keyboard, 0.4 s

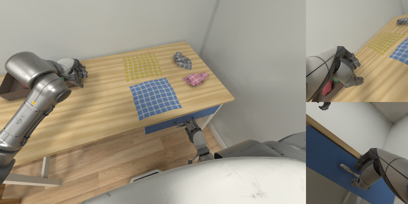R 204 728 329, -27 47 84, -14 -88 45, 32, tips 15 27 134, 25 75 135, 6 75 135, -11 75 132. L -314 417 411, -1 98 18, 5 18 -98, 34, tips 14 -25 135, 25 -76 136, 6 -76 135, -12 -77 131. Base. Head -18 55. Camera 1462, 0 82 57, 100 0 0

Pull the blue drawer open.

R> a4 f7 w13
